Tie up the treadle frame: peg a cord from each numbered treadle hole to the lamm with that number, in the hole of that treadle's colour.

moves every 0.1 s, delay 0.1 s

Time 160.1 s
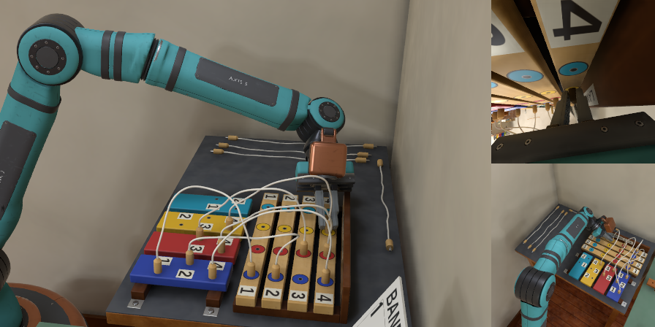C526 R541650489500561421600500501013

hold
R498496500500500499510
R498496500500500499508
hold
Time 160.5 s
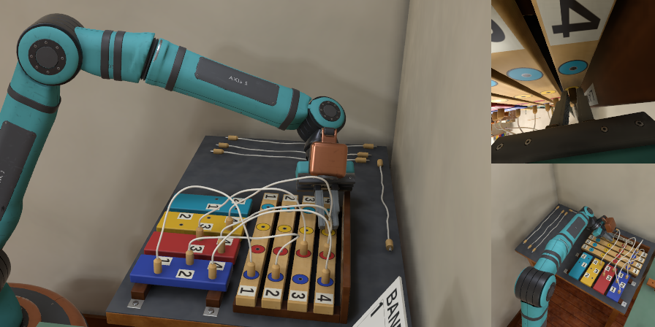C526 R541650489500562421600500501022

R499498500
R499492503500499500500
R499482510502497500500
R495471520505494500500
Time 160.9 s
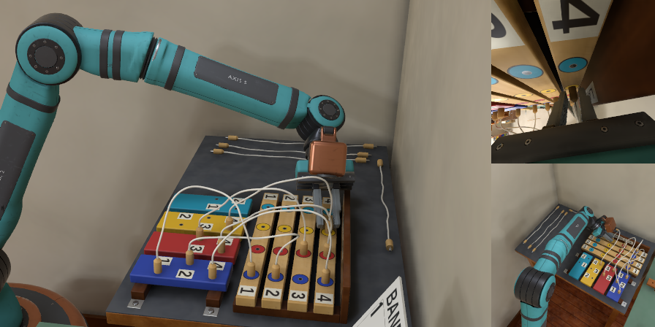C526 R541649489501562421600500501021

R490465531508489501500
R484468540511485501500
R480475545512483502500
R477484547513483503506
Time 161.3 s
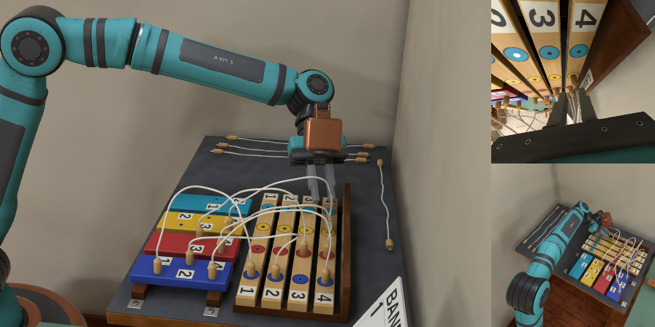C526 R537638500511570429599500515021

R476491548514482504500
R475495549514482504500
R475497549514482505500
R475498551513482505500
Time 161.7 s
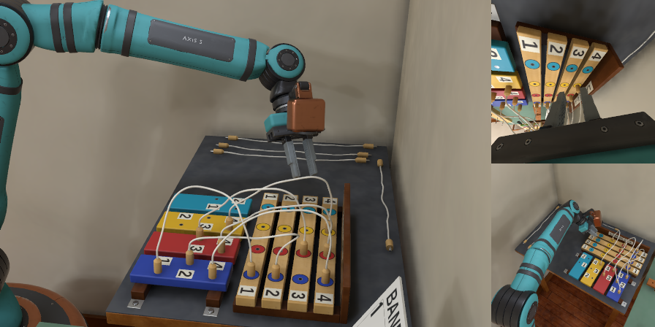C526 R529635518521581445593501537027

R474499550513482506500
R474499551512482507500
R474499550512482508500
R475499550512482509500
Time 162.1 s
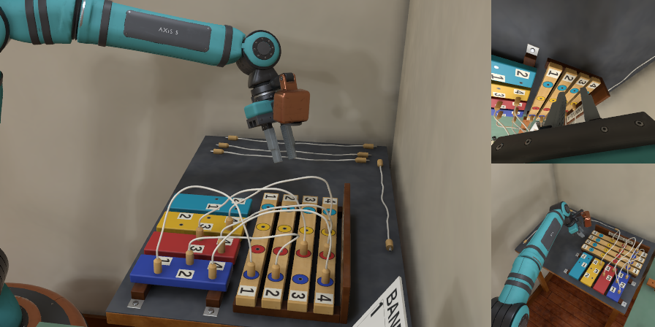C526 R520635536525589463582501557027

R474499550511483509500
R474499550511483510500
R474499551510482511500
R474499550510482511500
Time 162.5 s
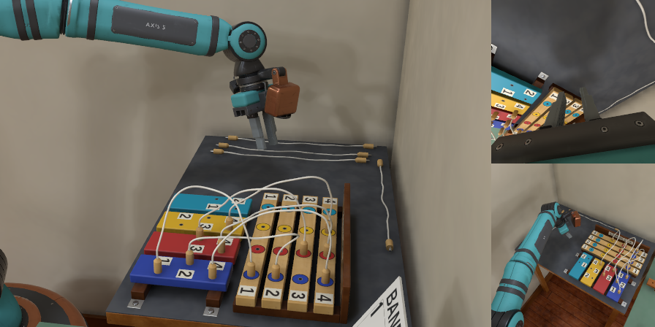C526 R513635551522595478570500571027

R474500550509482511500
R474500549508482512500
R474500550507482513500
R475501550507482513500
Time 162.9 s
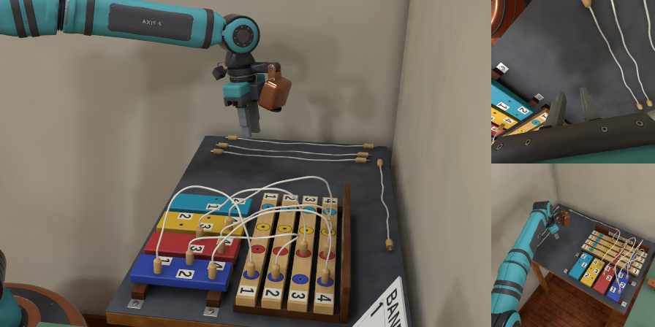C526 R503635572510599494550500587027

R475503549506482513500
R475508547505483513500
R476513545504483514500
R480519538504485513500
